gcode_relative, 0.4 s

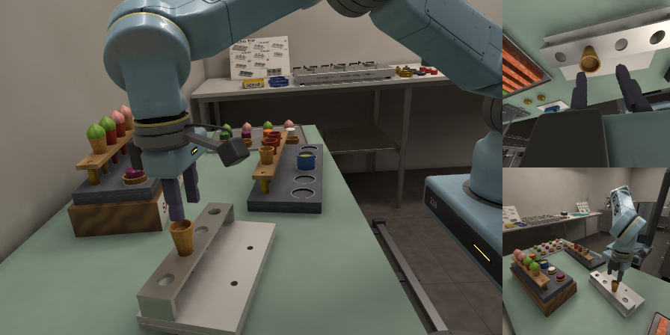R 652 254 983, -1 0 -100, -21 -98 0, 40. Base. Camera 531 637 1186, 6 -93 -37, -100 -3 -8

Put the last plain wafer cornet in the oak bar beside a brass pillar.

G91 G1 X2.3 Y8.5 Z-1.5
